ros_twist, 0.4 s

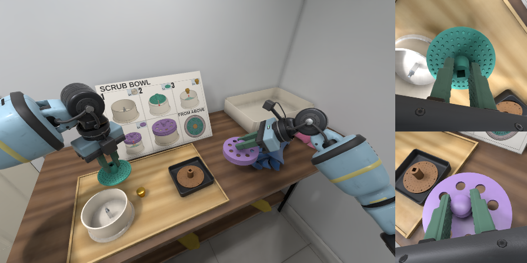R 625 -182 929, 36 70 -62, 89 -45 1, 24. L 563 223 921, 1 1 -100, 79 -61 0, 20. Base. Camera 209 -6 1302, 80 -6 -60, -7 -100 0

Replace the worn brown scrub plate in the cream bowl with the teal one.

right_twist: {linear: {x: 0.000, y: 0.000, z: 0.000}, angular: {x: 0.00, y: 0.00, z: 0.00}}
right_gripper: {position: 0.001}
left_twist: {linear: {x: -0.185, y: -0.001, z: -0.012}, angular: {x: 0.00, y: 0.00, z: -1.18}}
left_gripper: {position: 0.000}
cmd_vel: {linear: {x: 0.000, y: 0.000}, angular: {z: 0.000}}
